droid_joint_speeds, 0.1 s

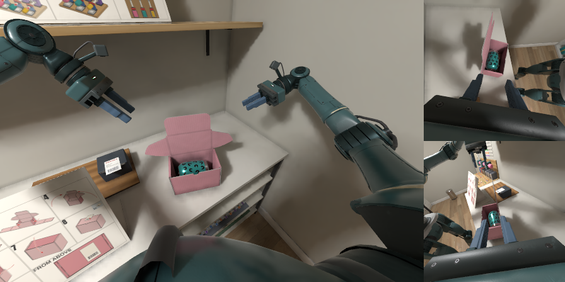R joints 67 47 -42 54 126 -97 -77, 556 -287 1164, 2 92 -40, 100 -2 -1, 27. L joints 96 38 -77 77 118 -86 -48, 531 120 1204, -3 -55 -83, -100 3 2, 49. Torso joints 481. Base. Head -15 41. Camera 110 -22 1417, 72 -20 -66, -27 -96 0

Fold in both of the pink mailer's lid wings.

[-0.06, 0.01, 0.03, 0.03, -0.01, 0.02, -0.03, 0.75, -0.04, 0.03, -0.01, 0.06, -0.02, 0.04, 0.00, 0.55, -0.094, 0.000, 0.000, 0.00, 0.00, 0.00]
